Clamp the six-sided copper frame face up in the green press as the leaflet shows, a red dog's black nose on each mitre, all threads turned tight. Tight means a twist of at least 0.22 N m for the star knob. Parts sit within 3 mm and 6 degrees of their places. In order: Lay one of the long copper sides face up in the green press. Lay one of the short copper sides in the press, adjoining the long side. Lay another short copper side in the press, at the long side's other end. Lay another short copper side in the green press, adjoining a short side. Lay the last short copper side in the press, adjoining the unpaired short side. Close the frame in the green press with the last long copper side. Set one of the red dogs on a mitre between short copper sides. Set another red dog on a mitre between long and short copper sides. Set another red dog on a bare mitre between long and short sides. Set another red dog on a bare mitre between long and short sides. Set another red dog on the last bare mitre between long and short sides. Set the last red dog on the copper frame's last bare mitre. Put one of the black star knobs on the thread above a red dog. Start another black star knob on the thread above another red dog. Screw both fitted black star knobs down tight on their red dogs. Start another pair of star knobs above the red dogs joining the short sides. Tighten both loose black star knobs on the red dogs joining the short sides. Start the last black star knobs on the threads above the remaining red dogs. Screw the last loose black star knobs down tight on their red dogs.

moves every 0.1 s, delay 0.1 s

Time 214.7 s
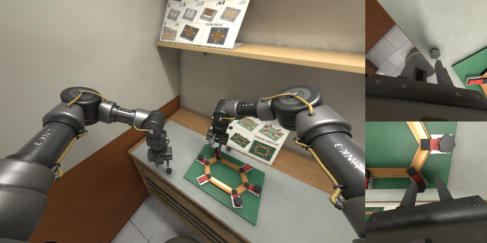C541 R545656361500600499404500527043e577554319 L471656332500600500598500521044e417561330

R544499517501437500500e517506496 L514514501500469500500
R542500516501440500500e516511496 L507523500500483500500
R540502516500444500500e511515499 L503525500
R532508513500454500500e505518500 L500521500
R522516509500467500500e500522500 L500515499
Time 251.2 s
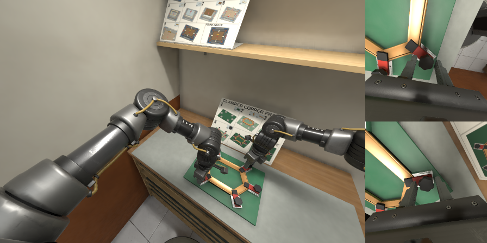C541 R589664339499600500587500548043e625572296 L521664319500600500443500418043e471560324

R503468495e506467498 L496468498
R511457486 L489458492
R522456471 L479457483
R534466456500500500517e535467459 L468467475500500500517
R544479446e539474448 L461480470
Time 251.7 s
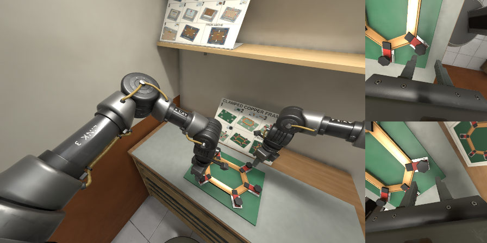C541 R595648331500600500587500548043e631560291 L516648315501600500443500418043e466549325

R545491444499500500500 L459492469
R542498448 L461498471
R533500460 L470500478
R520501475 L481501486
R509500488 L491501493
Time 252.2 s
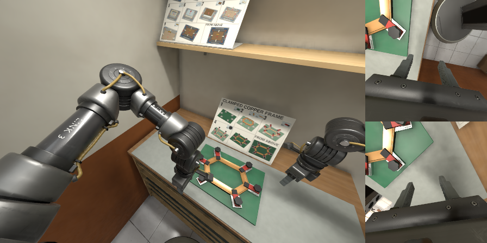C541 R614644309500600500587500549060e648554266 L499644302501600500443501418060e454544328

hold
hold
L499500500
hold
hold
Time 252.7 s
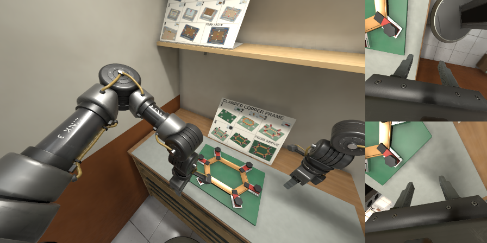C541 R615644307500600500587500549060e650554262 L498644301500600500443500418060e453544328

hold
hold
hold
hold
hold
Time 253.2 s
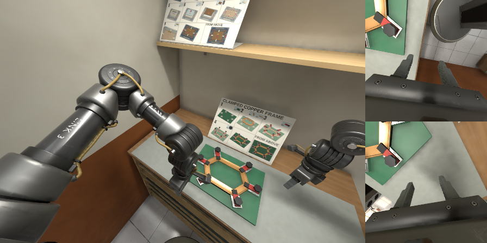C541 R615644307500600500587500549060e650554262 L498644301500600500443500418060e453544328

hold
hold
hold
hold
hold
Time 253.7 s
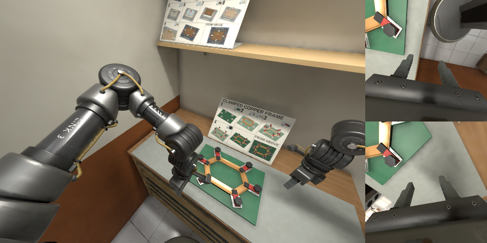C541 R615644307500600500587500549060e650554263 L498644301500600500443500418060e453544328

done
